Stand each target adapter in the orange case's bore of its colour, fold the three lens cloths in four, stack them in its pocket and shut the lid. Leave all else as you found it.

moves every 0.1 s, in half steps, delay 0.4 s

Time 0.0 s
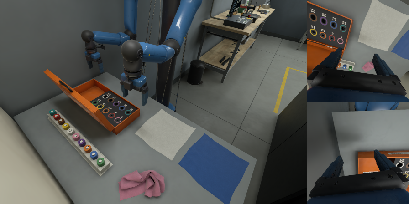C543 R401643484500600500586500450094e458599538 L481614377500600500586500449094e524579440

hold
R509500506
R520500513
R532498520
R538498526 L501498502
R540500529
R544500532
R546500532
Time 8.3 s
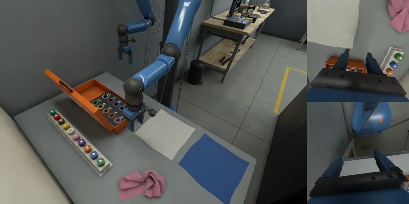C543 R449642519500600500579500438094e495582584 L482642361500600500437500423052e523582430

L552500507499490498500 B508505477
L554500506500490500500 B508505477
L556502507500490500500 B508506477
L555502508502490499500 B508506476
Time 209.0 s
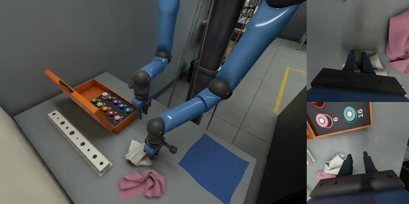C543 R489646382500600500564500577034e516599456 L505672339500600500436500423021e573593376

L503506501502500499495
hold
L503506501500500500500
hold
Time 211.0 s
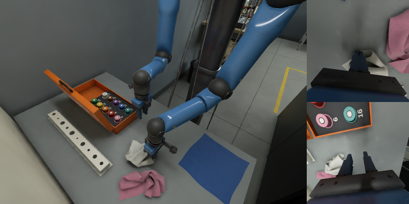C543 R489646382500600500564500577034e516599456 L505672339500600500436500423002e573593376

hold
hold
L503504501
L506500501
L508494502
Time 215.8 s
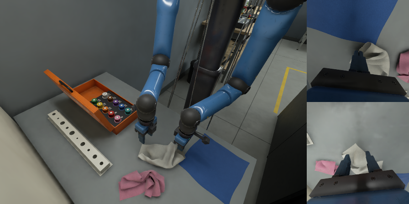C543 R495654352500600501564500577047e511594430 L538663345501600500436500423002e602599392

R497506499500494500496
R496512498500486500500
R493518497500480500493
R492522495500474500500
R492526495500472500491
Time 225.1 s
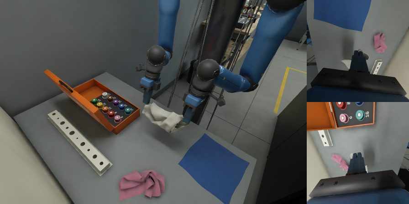C543 R494621385482596477555529578001e519598470 L538618353481595477439470426002e614598397

R503480517497504502500 L503480508
R504488510 L500488504498500501500
R502494503
L500498500
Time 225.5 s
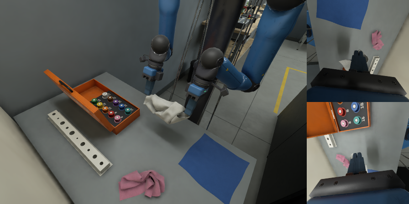C543 R496613392479594474559534573001e520597476 L539610357478594474440466428002e615597396

hold
hold
hold
hold
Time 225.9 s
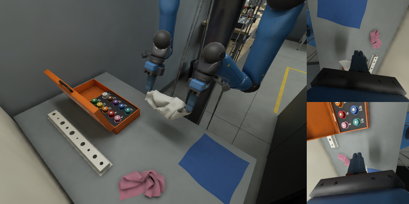C543 R496611394478594473559535572001e520597477 L539608358477593473440464428002e615598396

hold
hold
hold
R498500501 L502500499
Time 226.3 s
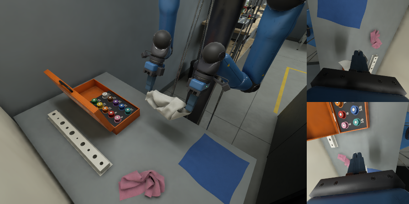C543 R496611394478594473559535572001e520597477 L539608358477593473440464428002e615598396

R497500502 L503500498
R496500505 L505498497
R496500505 L505498497
R496500505 L505500497
R494500506 L505500497
hold
R497500502501502502500
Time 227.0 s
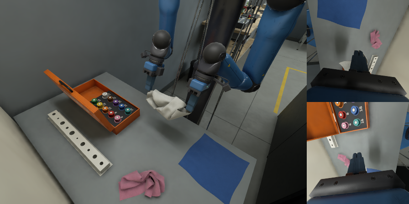C543 R496611394478594473559535573001e520597477 L539608358477593473440464428002e615597396

hold
hold
hold
hold
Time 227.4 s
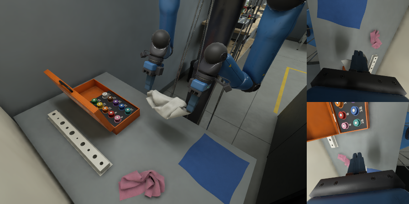C543 R495611394478594472559535572001e521597478 L540608358476593473440464428002e616597397

L503500498
hold
R500500500
R506498494
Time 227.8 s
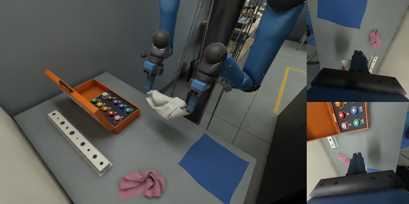C543 R495611394478594473559535572001e521597478 L540608357476593473440464428002e616597397

R512496485499502503500
R518494477
R524492471499500503500
R528492466497500502500
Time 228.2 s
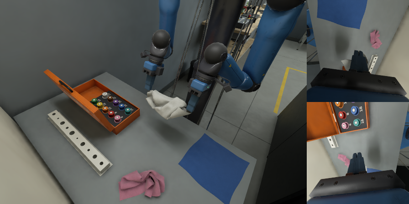C543 R496611394478594473559535572001e520597477 L540608357477593473440464428002e616597397

R528492466
R526492467498500501500
R524492471
R518494477498500501500
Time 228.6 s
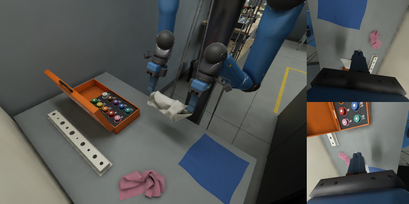C543 R500609388476593472559537572001e518598471 L540608357477593473440464428002e616597397

R512496485
R507498493
hold
hold
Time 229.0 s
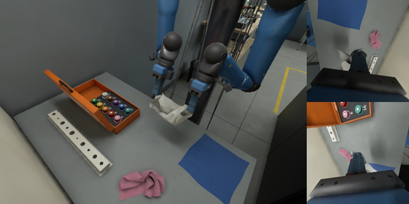C543 R506608381475592471559539571001e517599464 L540608357477593473440464428002e616597397

hold
hold
hold
hold
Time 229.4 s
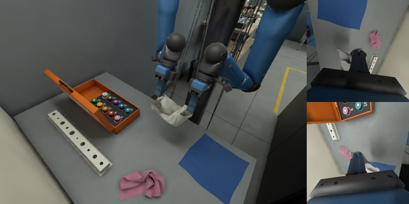C543 R507608380475592470559539571001e517599463 L540608357477593473440464428002e616597397

hold
L500500500500500500536
hold
hold
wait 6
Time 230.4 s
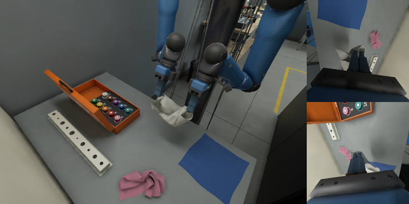C543 R507608380475592470559539571001e517599463 L540608357477593473440464428028e616597397

hold
L500500500500500500503
L502500496501500502500
L505502490502502503512
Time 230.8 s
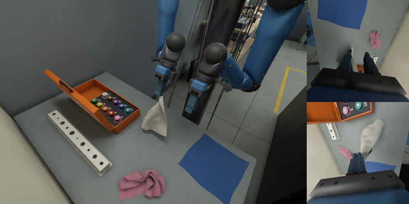C543 R507608380475592470559539571001e517599463 L540608357477593473440464428038e616597397

L512506481505502504500
L519508474509504506518
L519512474511504510500
L514516477514504510506
